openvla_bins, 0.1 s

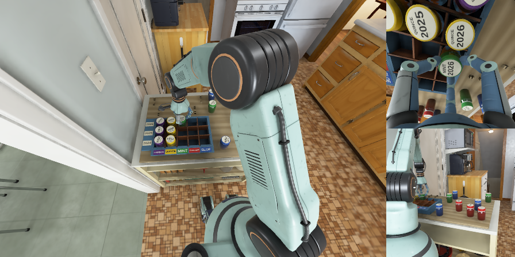R -64 -56 715, 0 54 84, 20 -83 53, 41, tips 0 -29 146, 25 14 146, -24 14 146. Base. Head -4 58. Camera 684, 0 -53 -85

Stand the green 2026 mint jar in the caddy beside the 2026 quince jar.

128 129 131 128 128 128 46 128 128 128 128 128 128 128 128 128 128 128 128 128 128
